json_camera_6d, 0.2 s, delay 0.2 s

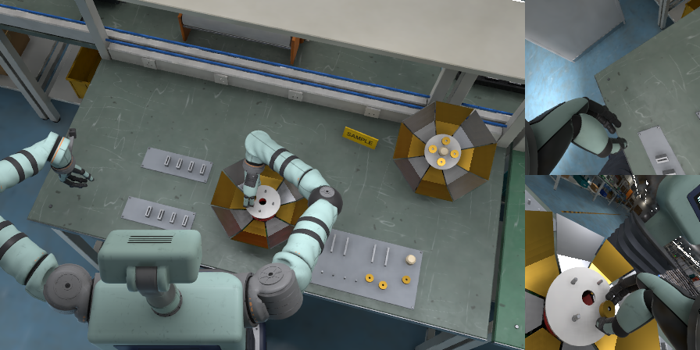R -31 69 1734, 1 41 91, -33 86 -38, 29, tips 12 18 104, 20 60 105, 6 60 105. L -521 17 1648, 61 34 72, 79 -38 -48, 16, tips 13 -25 105, 20 -54 105, 6 -54 106. Base. Camera 1718, -1 -41 -91
{"right": {"position": [-0.031, 0.069, 1.734], "rotation": [0.944, 0.298, -0.138, -0.329, 0.863, -0.383], "gripper": 0.029, "thumb": [0.012, 0.018, 0.104], "index": [0.020, 0.060, 0.105], "middle": [0.006, 0.060, 0.105]}, "left": {"position": [-0.521, 0.017, 1.648], "rotation": [-0.114, -0.860, 0.498, 0.787, -0.384, -0.483], "gripper": 0.016, "thumb": [0.013, -0.025, 0.105], "index": [0.020, -0.054, 0.105], "middle": [0.006, -0.054, 0.106]}, "base": [0.000, 0.000, 0.000]}

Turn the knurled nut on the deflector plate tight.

{"right": {"position": [-0.031, 0.069, 1.734], "rotation": [0.849, -0.487, 0.205, 0.528, 0.772, -0.353], "gripper": 0.029, "thumb": [0.012, 0.018, 0.104], "index": [0.020, 0.060, 0.105], "middle": [0.006, 0.060, 0.105]}, "left": {"position": [-0.521, 0.017, 1.648], "rotation": [-0.113, -0.860, 0.498, 0.787, -0.384, -0.483], "gripper": 0.017, "thumb": [0.013, -0.025, 0.105], "index": [0.020, -0.053, 0.105], "middle": [0.006, -0.054, 0.106]}, "base": [0.000, 0.000, 0.000]}
